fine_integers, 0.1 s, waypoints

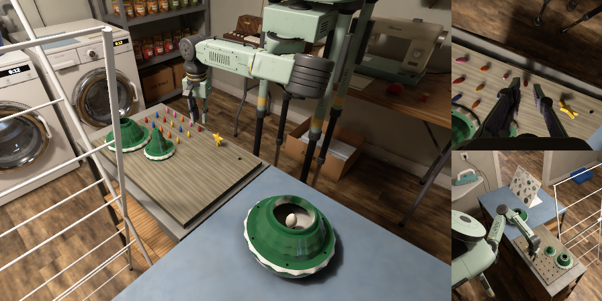R 515 -144 78, 0 1 -100, -33 95 1, 24. Base. Camera 1077 446 591, -59 -49 -63, -64 77 1
51477,-14425,7804,-5200,30975,128,2408,0,0,0

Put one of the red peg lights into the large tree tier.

51328,-14774,7217,-5228,30977,16,2407,-7,-7,-2
